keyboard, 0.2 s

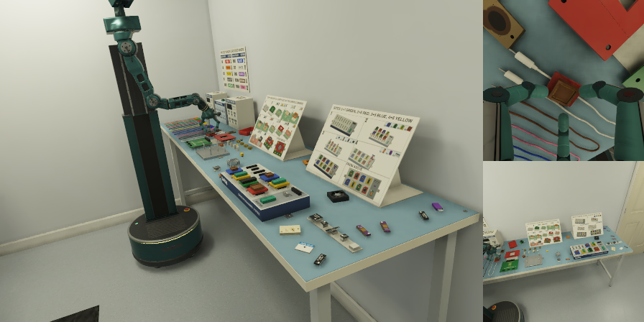R -267 476 2106, 0 100 0, -85 0 -52, 54, tips 0 -35 140, 31 18 141, -31 18 141. Base. Camera 509, -4 32 95, 99 11 0

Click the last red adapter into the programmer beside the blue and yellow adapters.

> f5 s1 x1
